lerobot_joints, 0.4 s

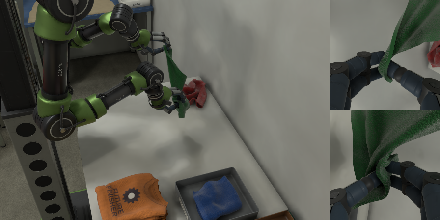R joints -19 -21 120 -1 -85 -4, 444 -89 264, 75 30 -59, 53 25 81, 0, tips 0 -8 142, 12 9 144, -12 11 146. L joints -41 -15 137 -24 -106 23, 443 71 418, 91 0 -42, -41 24 -88, 0, tips 0 5 141, 12 -6 144, -12 -6 144. Torso joints 837. Base. Camera 61 -1103 1152, 23 72 -65, 95 -30 0
{"right_j1.pos": -19.3, "right_j2.pos": -20.5, "right_j3.pos": 119.7, "right_j4.pos": -0.6, "right_j5.pos": -85.2, "right_j6.pos": -4.0, "right_grip.pos": 0, "right_thumb_x.pos": 0.0, "right_thumb_y.pos": -8.0, "right_thumb_z.pos": 142.4, "right_index_x.pos": 11.5, "right_index_y.pos": 8.6, "right_index_z.pos": 144.2, "right_middle_x.pos": -11.5, "right_middle_y.pos": 10.5, "right_middle_z.pos": 145.5, "left_j1.pos": -41.4, "left_j2.pos": -15.0, "left_j3.pos": 136.6, "left_j4.pos": -24.4, "left_j5.pos": -105.9, "left_j6.pos": 22.6, "left_grip.pos": 0, "left_thumb_x.pos": 0.0, "left_thumb_y.pos": 4.6, "left_thumb_z.pos": 140.8, "left_index_x.pos": 11.5, "left_index_y.pos": -6.5, "left_index_z.pos": 143.6, "left_middle_x.pos": -11.5, "left_middle_y.pos": -6.5, "left_middle_z.pos": 143.7, "t1.pos": 837.3, "forward.pos": 0.0, "left.pos": 0.0, "turn_left.pos": 0.0}

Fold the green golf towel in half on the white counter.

{"right_j1.pos": -19.2, "right_j2.pos": -20.7, "right_j3.pos": 119.9, "right_j4.pos": -0.8, "right_j5.pos": -85.2, "right_j6.pos": -4.2, "right_grip.pos": 18, "right_thumb_x.pos": 0.0, "right_thumb_y.pos": -21.2, "right_thumb_z.pos": 145.4, "right_index_x.pos": 11.5, "right_index_y.pos": 19.7, "right_index_z.pos": 146.7, "right_middle_x.pos": -11.5, "right_middle_y.pos": 19.7, "right_middle_z.pos": 146.5, "left_j1.pos": -41.4, "left_j2.pos": -15.0, "left_j3.pos": 136.6, "left_j4.pos": -24.4, "left_j5.pos": -105.9, "left_j6.pos": 22.5, "left_grip.pos": 0, "left_thumb_x.pos": 0.0, "left_thumb_y.pos": -14.6, "left_thumb_z.pos": 128.8, "left_index_x.pos": 11.5, "left_index_y.pos": 9.9, "left_index_z.pos": 135.4, "left_middle_x.pos": -11.5, "left_middle_y.pos": 11.0, "left_middle_z.pos": 134.7, "t1.pos": 837.4, "forward.pos": 0.0, "left.pos": 0.0, "turn_left.pos": 0.0}
